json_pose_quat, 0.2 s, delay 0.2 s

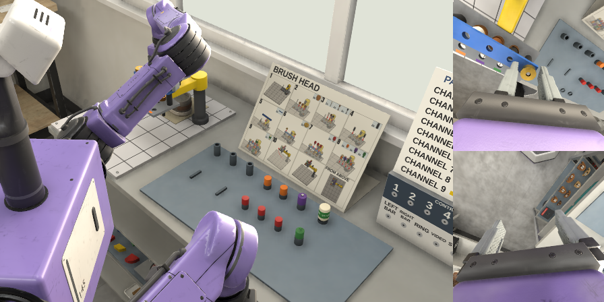R 380 -189 333, 0 0 -100, 0 100 0, 94. L 185 688 260, 0 0 -100, 92 -40 0, 38. Base. Camera 398 -591 1001, -3 79 -61, 100 3 0
{"right": {"position": [0.380, -0.189, 0.333], "rotation": [0.000, -0.001, 1.000, 0.000], "gripper": 0.094}, "left": {"position": [0.185, 0.688, 0.260], "rotation": [0.001, 0.838, 0.546, 0.000], "gripper": 0.038}, "base": [0.000, 0.000, 0.000]}

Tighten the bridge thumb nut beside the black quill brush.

{"left": {"position": [0.186, 0.688, 0.260], "rotation": [0.001, 0.840, 0.543, 0.000], "gripper": 0.000}}
